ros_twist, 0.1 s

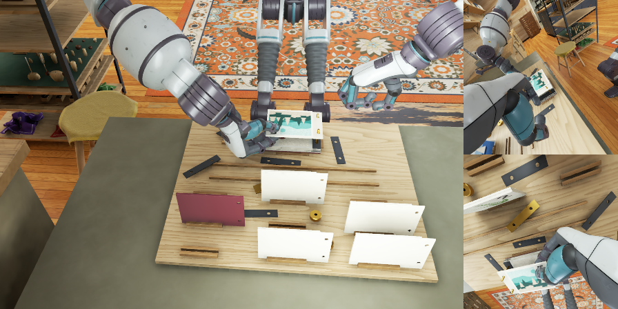R 640 -53 70, -63 72 -31, 11 -31 -95, 2, tips 20 47 153, 30 68 154, 5 71 156. L 607 168 123, -1 0 -100, 1 100 0, 13, tips 24 -35 134, 26 -82 135, 9 -55 93. Base. Camera 1431 -30 772, -71 -11 -70, -11 99 -5

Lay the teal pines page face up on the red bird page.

right_twist: {linear: {x: -0.009, y: 0.008, z: 0.001}, angular: {x: -0.09, y: -0.37, z: 0.07}}
right_gripper: {position: 0.004}
right_thumb: {thumb_x: 0.000, thumb_y: 0.000, thumb_z: 0.000}
right_index: {index_x: 0.001, index_y: 0.015, index_z: 0.003}
right_middle: {middle_x: -0.002, middle_y: 0.011, middle_z: 0.003}
left_twist: {linear: {x: 0.000, y: 0.000, z: 0.000}, angular: {x: 0.00, y: 0.00, z: 0.00}}
left_gripper: {position: 0.013}
left_thumb: {thumb_x: 0.000, thumb_y: 0.000, thumb_z: 0.000}
left_index: {index_x: 0.000, index_y: 0.000, index_z: 0.000}
left_middle: {middle_x: 0.000, middle_y: 0.000, middle_z: 0.000}
cmd_vel: {linear: {x: 0.000, y: 0.000}, angular: {z: 0.00}}
